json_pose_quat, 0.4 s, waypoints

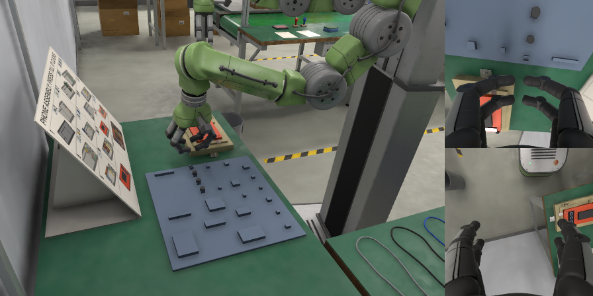R 472 -241 213, 0 0 -100, 0 100 0, 126, tips 18 -74 147, 18 74 147, -18 74 147, -18 -74 147. L 532 173 40, 5 -15 -99, 94 34 0, 11, tips 18 14 130, 18 -13 131, -18 -14 131, -18 14 130. Camera 558 938 537, -12 -83 -54, -99 12 5
{"right": {"position": [0.472, -0.241, 0.213], "rotation": [0.001, 0.000, -1.000, 0.000], "gripper": 0.126, "thumb": [0.018, -0.074, 0.147], "index": [0.018, 0.074, 0.147], "middle": [-0.018, 0.074, 0.147], "ring": [-0.018, -0.074, 0.147]}, "left": {"position": [0.532, 0.173, 0.040], "rotation": [0.065, 0.574, 0.815, -0.046], "gripper": 0.011, "thumb": [0.018, 0.014, 0.130], "index": [0.018, -0.013, 0.131], "middle": [-0.018, -0.014, 0.131], "ring": [-0.018, 0.014, 0.130]}}

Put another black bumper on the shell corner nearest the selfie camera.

{"left": {"position": [0.528, 0.228, 0.022], "rotation": [0.047, 0.617, 0.785, -0.039], "thumb": [0.018, 0.014, 0.131], "middle": [-0.018, -0.013, 0.131], "ring": [-0.018, 0.014, 0.131]}}
